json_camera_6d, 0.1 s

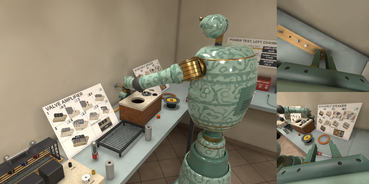R 525 -217 1686, -89 44 5, -15 -41 90, 40. L -137 90 1560, -33 81 48, 32 -38 87, 17. Base. Camera 735, 0 -92 -40
{"right": {"position": [0.525, -0.217, 1.686], "rotation": [-0.421, -0.799, -0.430, -0.147, -0.407, 0.901], "gripper": 0.040}, "left": {"position": [-0.137, 0.090, 1.560], "rotation": [-0.886, -0.443, 0.134, 0.320, -0.376, 0.870], "gripper": 0.017}, "base": [0.000, 0.000, 0.000]}

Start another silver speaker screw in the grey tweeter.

{"right": {"position": [0.525, -0.217, 1.686], "rotation": [-0.421, -0.799, -0.430, -0.147, -0.407, 0.901], "gripper": 0.040}, "left": {"position": [-0.136, 0.090, 1.559], "rotation": [-0.886, -0.443, 0.134, 0.320, -0.376, 0.870], "gripper": 0.007}, "base": [0.000, 0.000, 0.000]}
